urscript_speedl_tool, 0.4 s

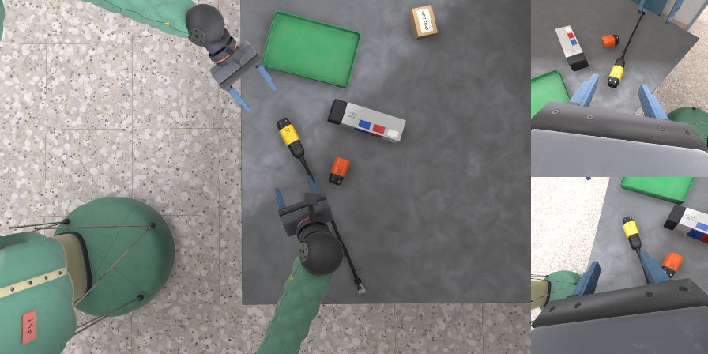R 72 1010 7, -21 73 65, 93 -4 35, 71. L -14 1014 230, 56 56 -61, -79 14 -60, 71. Camera 2030, 0 100 3, 100 0 0

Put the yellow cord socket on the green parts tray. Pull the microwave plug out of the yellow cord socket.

speedl(in_tool([0.024, 0.078, 0.142, 0.18, -0.33, -0.10]), a=5) # right
rq_move(90) # right
speedl(in_tool([-0.022, -0.028, 0.117, -0.33, -0.60, 0.03]), a=5) # left
rq_move(90) # left
